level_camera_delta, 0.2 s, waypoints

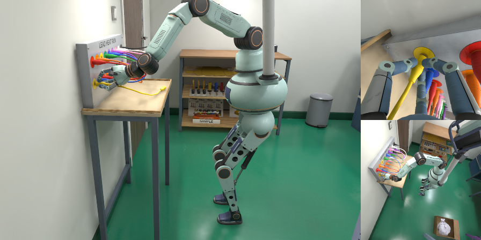R -361 303 1254, -89 39 22, -11 -66 75, 14, tips 0 -16 145, 10 5 144, -15 10 145. Base. Camera 1245, 1 36 93, 100 -1 0

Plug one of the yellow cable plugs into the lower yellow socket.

R493500502500500500486t498525484i490493495m527474474 B500500500
